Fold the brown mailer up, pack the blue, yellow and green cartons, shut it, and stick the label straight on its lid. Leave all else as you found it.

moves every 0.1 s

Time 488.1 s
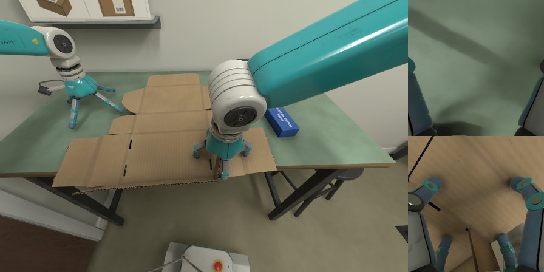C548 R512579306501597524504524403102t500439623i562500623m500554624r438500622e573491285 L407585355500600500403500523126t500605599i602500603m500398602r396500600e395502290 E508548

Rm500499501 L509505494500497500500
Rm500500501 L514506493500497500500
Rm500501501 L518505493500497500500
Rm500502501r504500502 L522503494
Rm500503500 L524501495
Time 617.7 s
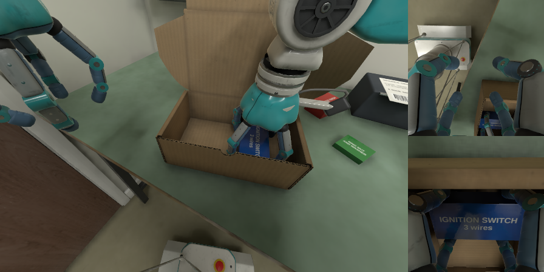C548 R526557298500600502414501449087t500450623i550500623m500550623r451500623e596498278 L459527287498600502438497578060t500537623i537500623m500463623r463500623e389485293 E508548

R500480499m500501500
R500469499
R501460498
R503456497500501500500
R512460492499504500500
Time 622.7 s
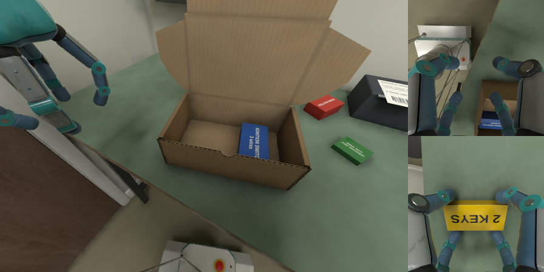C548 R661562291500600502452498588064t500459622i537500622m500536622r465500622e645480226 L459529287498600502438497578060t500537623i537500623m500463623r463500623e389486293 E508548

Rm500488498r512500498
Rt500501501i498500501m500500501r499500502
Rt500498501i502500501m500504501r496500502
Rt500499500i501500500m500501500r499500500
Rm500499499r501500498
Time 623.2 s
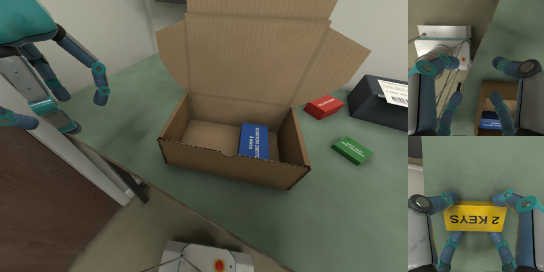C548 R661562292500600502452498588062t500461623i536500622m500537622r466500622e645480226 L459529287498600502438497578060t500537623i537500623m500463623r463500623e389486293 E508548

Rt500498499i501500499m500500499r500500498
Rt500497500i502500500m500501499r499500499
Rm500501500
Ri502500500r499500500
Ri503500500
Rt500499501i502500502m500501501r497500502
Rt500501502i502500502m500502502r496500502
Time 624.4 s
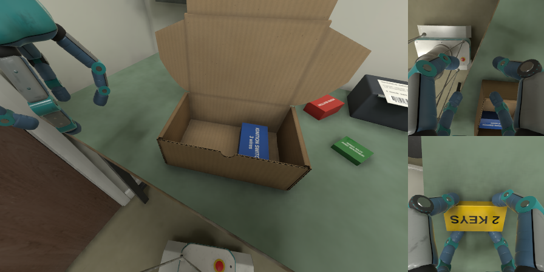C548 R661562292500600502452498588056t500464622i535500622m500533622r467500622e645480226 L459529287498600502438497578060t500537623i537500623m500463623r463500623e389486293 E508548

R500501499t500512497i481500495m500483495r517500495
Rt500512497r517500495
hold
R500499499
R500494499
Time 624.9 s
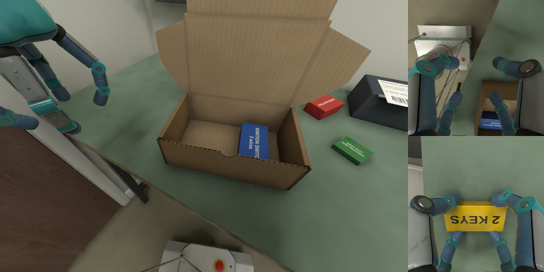C548 R661562291500600502452498588054t500465623i535500622m500533622r468500622e645480226 L459529287498600502438497578060t500537623i537500623m500463623r463500623e388486293 E508548

R500487499
R500475499i480500494
R500466499
R500465499
R500469499
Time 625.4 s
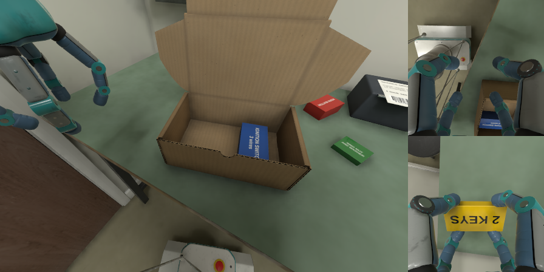C548 R661548291500600502452498588055t500465623i535500622m500533622r468500622e647472223 L459529287498600502438497578060t500537623i537500623m500463623r463500623e388486293 E508548

R500481499
hold
hold
hold
R491498499500498500500
R480496497500495500500
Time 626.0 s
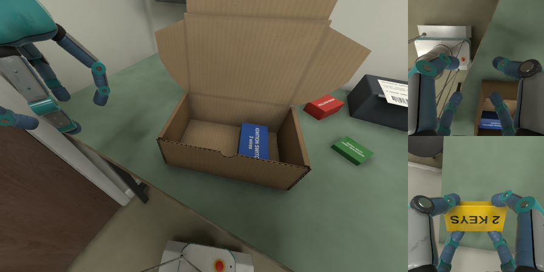C548 R659545291500600502451498587055t500465623i535500622m500533622r468500622e647470222 L459529287498600502438497578060t500537623i537500623m500463623r463500623e388486293 E508548

R466494495500491500500
R453492494500487500500i481499495m501483495r518499495
R445491494500484500500i481499495m501483495r518499495
R443491493500484500500i481499494m501483495r518499494e500493501
R442491493500484500500i480499494m501483495r518499494e500496505
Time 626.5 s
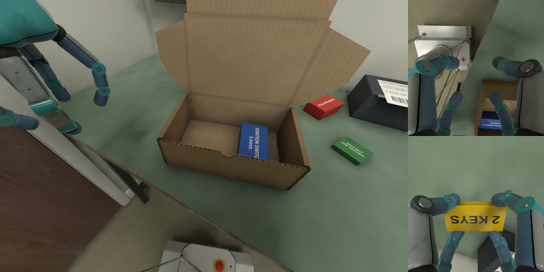C548 R634542288500600502431499572055t500465623i535500623m500533623r468500622e648466219 L459529287498600502438497578060t500537623i537500623m500463623r463500623e388486293 E508548

R442491493500484500500i480499494m502483495r518499494
R441492493500483501500i480499494m502483495r518499495
R442491493500484501500i480499494m502483495r518499494
R441491493500484500500i480499494m502483495r518499494
R441491493500483500500i480499494m502483495r518499494
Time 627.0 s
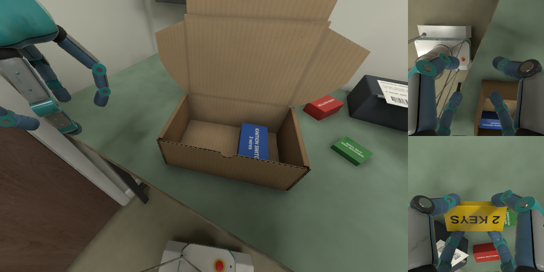C548 R601537284500600502412499547055t500465623i535500623m500533623r468500622e646471228 L459529287498600502438497578060t500537623i537500623m500463623r463500623e388486293 E508548

R442491493500483500500i480499494m502483495r518499494
R442491494500484500500i480498494m502483495r518498494
R441491494500484500500i480498494m502483495r518498494
R442491495500484500500i480498494m502483495r518498494
R444494500500484500500i480498494m502483495r518498494
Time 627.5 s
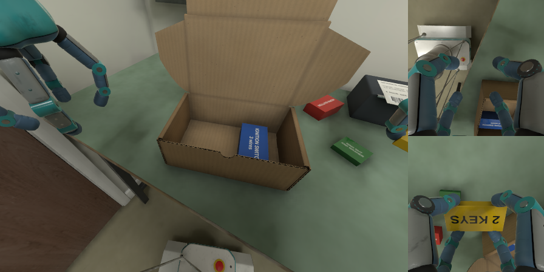C548 R572534281500600502402499521055t500465623i535500623m500533623r468500622e635483250 L459529287498600502438497578060t500537623i537500623m500463623r463500623e388486293 E508548

R446496506500483500500i480498494m502483495r518498494
R448499513500483500500i480498494m502483495r518498494
R449501517500484500500i480498494m502483495r518498494
R449501519500484500500i480498494m502483495r518498494
R449501520500484500500i480498494m502483495r518498494
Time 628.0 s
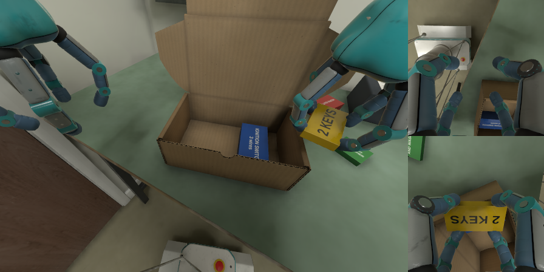C548 R540533288500600502401500486055t500465623i535500623m500533623r468500622e610489274 L459529287498600502438497578060t500537623i537500623m500463623r463500623e388486293 E508548

R449502520500484500500i480498494m502483495r518498494
R450502519501484500500i480498494m503483495r518498494
R451501519501484500500i480498494m503483495r518498494
R452503519501484500500i480498494m503483495r518498494
R460510516501487500500i480498494m503483495r518498494
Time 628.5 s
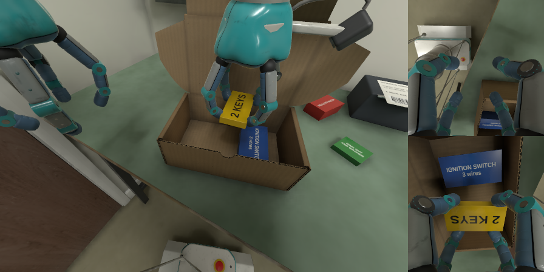C548 R512535299500600502410501456055t500465623i535500623m500533623r468500622e583488285 L459529287498600502438497578060t500537623i537500623m500463623r463500623e388486293 E508548

R472519511500491500500i480498494m503483495r518498494
R485530506500495501500i480498494m503483495r518498494
R494537502i480498494m503483495r518498494
R499537500i480498494m503483495r518498494
R500533499i480498494m503483495r518498494
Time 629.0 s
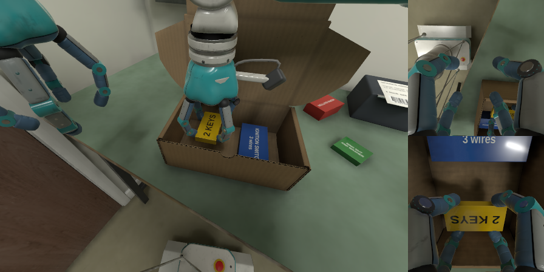C548 R504552303500600501414500449055t500465623i535500623m500533623r468500622e574495284 L459529287498600502438497578060t500537623i537500623m500463623r463500623e388486293 E508548

R500525499i480498494m503483495r517498494
R500517500i480498493m503483495r517498494
R500510500i480498493m503483495r517498494
R500505499i480498494m503483495r517498495
R500501499i481498494m503483495r517498494
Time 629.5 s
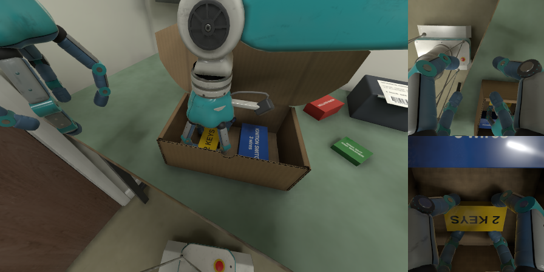C548 R504562303499600502414500449055t500465623i534500622m500533623r468500622e573499282 L459529287498600502438497578060t500537623i537500623m500463623r463500623e388486293 E508548

Ri481498494m503483495r517498494
Ri481498494m503483495r517498494
Ri481498494m503483495r517498494
Ri481498494m503484495r517498495
Rt500511497i481498494m503484495r516498495
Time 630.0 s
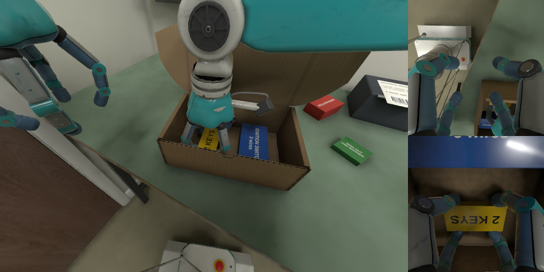C548 R504562303499600502414500449055t500465623i534500622m500533623r468500622e573499282 L459529287498600502438497578060t500537623i537500623m500463623r463500623e388486293 E508548

Rt500508498i486498496m502488497r512498497
Rt500503499i495499499m501496499r504499499
Rt500499500i501500500m500501500r499500500
Rt500498500i502500500m500502500r498500500
hold
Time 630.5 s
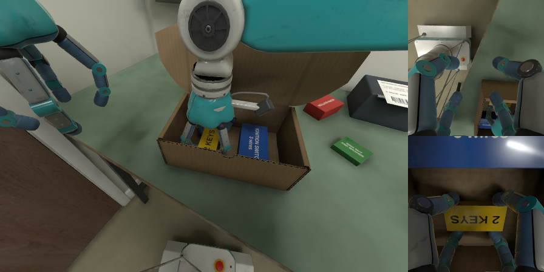C548 R504562303499600502414500449058t500463623i536500622m500535623r466500623e573499282 L459529287498600502438497578060t500537623i537500623m500463623r463500623e388486293 E508548

Rt500499500m500501500
Rt500497500i503500500m500503500r497500500
R500498499t500496500m500504500
Ri504500500m500504500r496500500
Rt500499500i502500500m500504500r497500500
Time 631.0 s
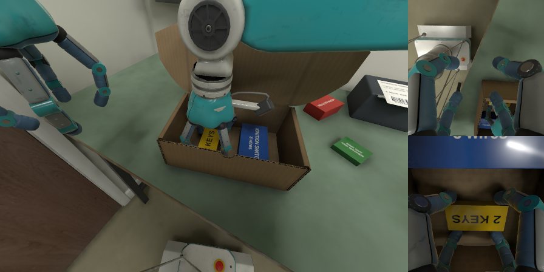C548 R504562303499600502414500449065t500459623i539500622m500538623r463500623e573499282 L459529287498600502438497578060t500537623i537500623m500463623r463500623e388486293 E508548

Rt500498500i504500500m500505500r494500500
hold
hold
Ri501500501
R500498499t500498501i503500501m500503501r497500501
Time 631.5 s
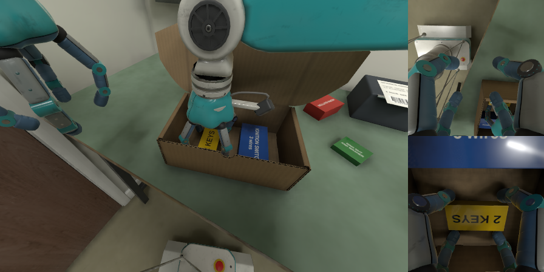C548 R504562303499600502414500449072t500457623i543500623m500543623r457500623e573499282 L459529287498600502438497578060t500537623i537500623m500463623r463500623e388486293 E508548

R500494499
R500488500t500498500r498500500
R500478499m500501500
R500468499
R500458499
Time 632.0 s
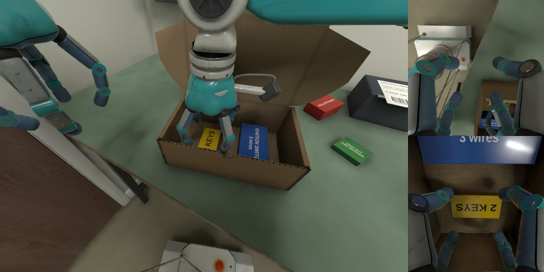C548 R504553303499600502414500449077t500455623i545500623m500545623r455500623e574495284 L459529287498600502438497578060t500537623i537500623m500463623r463500623e388486293 E508548

R502453498
R511457494e512477507
R522466490
R535479485
R546490481
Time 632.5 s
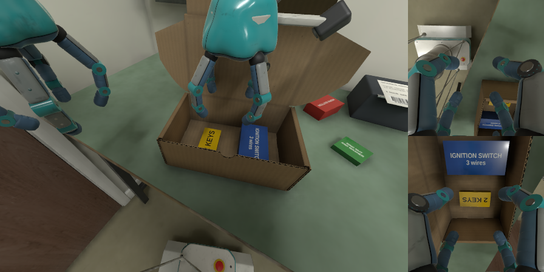C548 R513533299499600502414500449077t500455623i545500623m500546623r455500623e585485286 L459529287498600502438497578060t500537623i537500623m500463623r463500623e388486293 E508548

R553496478500501499500
R555498477t500501500i499500500m500499500r501500500
R554498477499501500500
R554498477
R554499478
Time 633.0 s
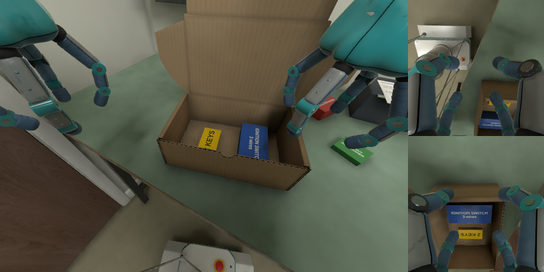C548 R543532287499600502413501450076t500455623i545500623m500545623r455500623e614484273 L459529287498600502438497578060t500537623i537500623m500463623r463500623e388486293 E508548

R552501482500501500500t500501500i499500500m500499500r501500500
R547505493
R541510505499501500500
R537516517
R533519524i499500500m500499500r501500500
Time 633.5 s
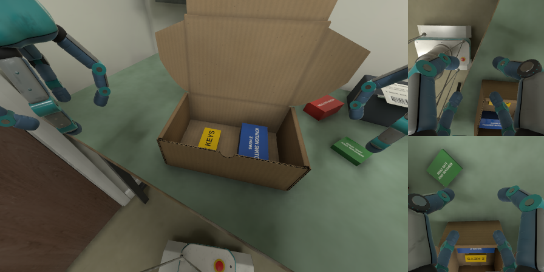C548 R568537287499600502413500451075t500456623i544500623m500544623r456500623e634480254 L459529287498600502438497578060t500537623i537500623m500463623r463500623e388486293 E508548

R530519527t500501500
R526518525501501499500
R520513519
R513508512
R506503505
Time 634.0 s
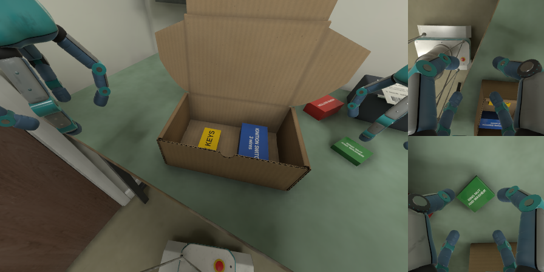C548 R580545298500600502412501452074t500457623i544500623m500544623r456500623e635482251 L459529287498600502438497578060t500537623i537500623m500463623r463500623e388486293 E508548

R501500501500500500500
hold
hold
R499510499
R498522500
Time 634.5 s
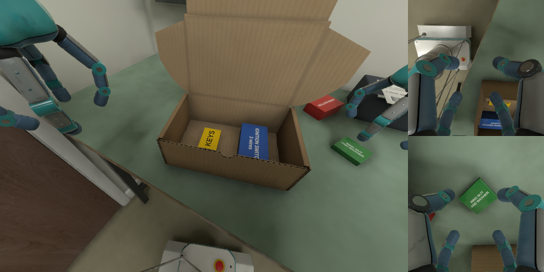C548 R581548299500600502412501452073t500457623i544500623m500544623r456500623e635483251 L459529287498600502438497578060t500537623i537500623m500463623r463500623e388486293 E508548

R498530500
R498532500t500501500i498500500m500498500r502500500
R499524500i499500500m500499500r501500500
R500515499
R500506500
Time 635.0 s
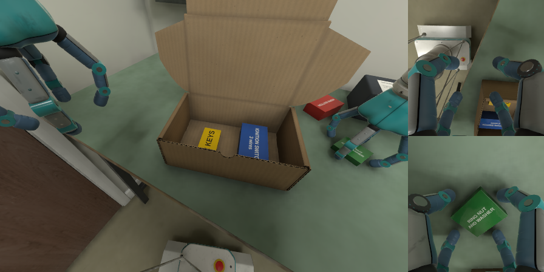C548 R580562299500600502412501452072t500457623i543500623m500543623r457500623e632491251 L459529287498600502438497578060t500537623i537500623m500463623r463500623e388486293 E508548

hold
Rt500502500i497500500m500497500r503500500
Rt500507500i490500499m500490499r510500499
Rt500512498i482500497m500482497r517500497
Rt500515497i478500495m500478495r521500495
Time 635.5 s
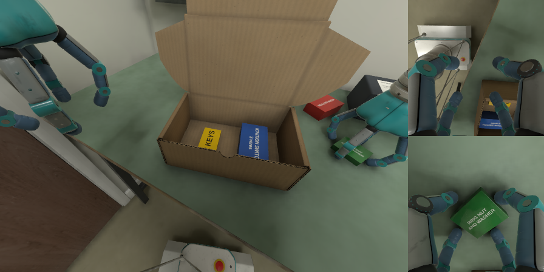C548 R580562299500600502412501452059t500463623i536500622m500536622r465500622e632491251 L459529287498600502438497578060t500537623i537500623m500463623r463500623e388486293 E508548

Rt500499501i501500501m500502501r497500501
Rt500494502i506500502m500508502
Rt500492502i507500502m500509502r492500502
Rt500497500i507500501m500508501r496500501
Ri507500501m500507501r499500500
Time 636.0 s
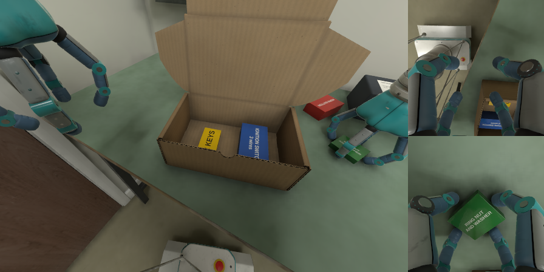C548 R580562300500600502412501452060t500462623i536500623m500536623r462500623e632491251 L459529287498600502438497578060t500537623i537500623m500463623r463500623e388486293 E508548

Rm500506501
Rt500502500i498500500m500498500r503500499
Rt500507499i490500498m500490498r510500498
R500500498t500512498i482500496m500482496r517500496
Rt500514496i478500494m500478494r520500494
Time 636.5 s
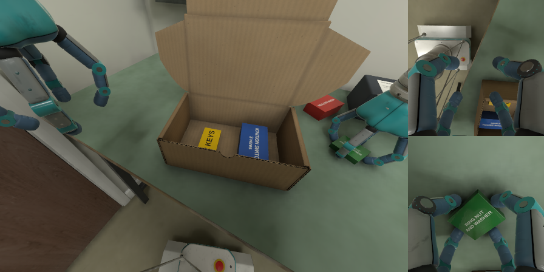C548 R580562299500600502412501452054t500466623i534500622m500534622r467500622e632491251 L459529287498600502438497578060t500537623i537500623m500463623r463500623e388486293 E508548

Rt500497501i503500501m500504501r497500501
Rt500497501i501500501m500504502r499500501
Rt500497502i501500502
Rt500502501i502500501r499500501
Rt500505499i494500499m500494499r507500499
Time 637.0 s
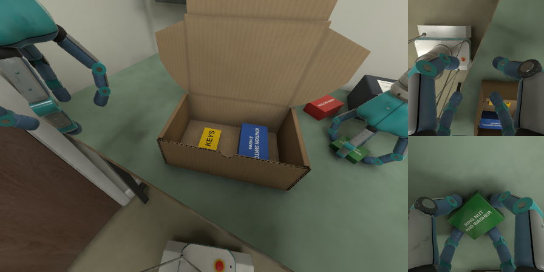C548 R580562299500600502412501452051t500468624i533500623m500532623r466500623e632491251 L459529287498600502438497578060t500537623i537500623m500463623r463500623e388486293 E508548

Rt500510496i486500495m500485495r516500495
Rt500513495i480500493m500480493r521500493
R500499500m500483494
Rm500483494
hold
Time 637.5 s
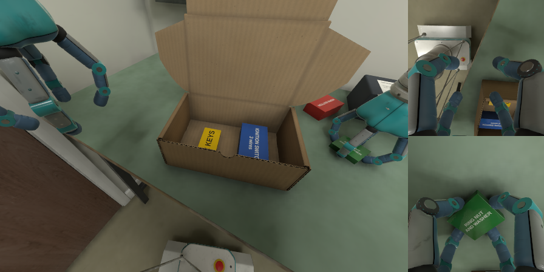C548 R580563299500600502412501452045t500471622i531500622m500529622r468500623e632491251 L459529287498600502438497578060t500537623i537500623m500463623r463500623e388486293 E508548

hold
R500497499
R500492499
R500485499
R500475499
R500467500
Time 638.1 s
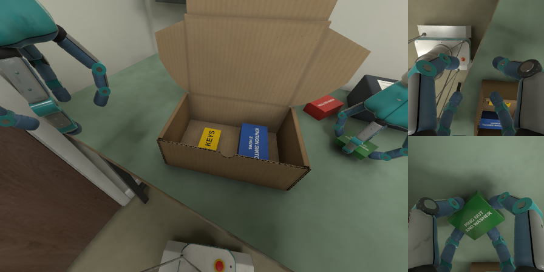C548 R580556299500600502412501452045t500471622i531500622m500529622r468500623e633488251 L459529287498600502438497578060t500537623i537500623m500463623r463500623e388486293 E508548

R500466499
R500470499
R500481499
hold
hold
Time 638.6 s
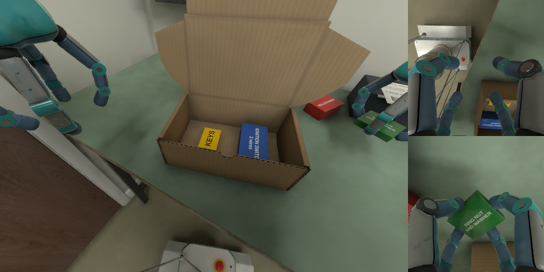C548 R580544299500600502412501452045t500471622i531500622m500529622r468500623e635481251 L459529287498600502438497578060t500537623i537500623m500463623r463500623e388486293 E508548

hold
R494495494500502500500
R487490487500504500500
R478484478500507500500
R471480471500510500500
